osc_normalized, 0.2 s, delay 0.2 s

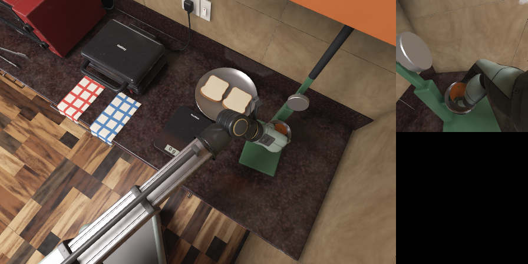R 388 -831 193, 35 -56 -75, -85 -53 0, 23, tips 15 19 124, 15 71 125, 6 45 63, -10 43 55. Camera 211 -507 901, 32 -8 -95, -23 -97 0

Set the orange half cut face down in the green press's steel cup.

[0.005, 0.001, -0.014, 0.000, 0.000, 0.000, 0.84, 0.000, 0.000, 0.000, 0.000, 0.000, 0.000, 0.000, 0.000, 0.000, 0.000, 0.000, 0.000]
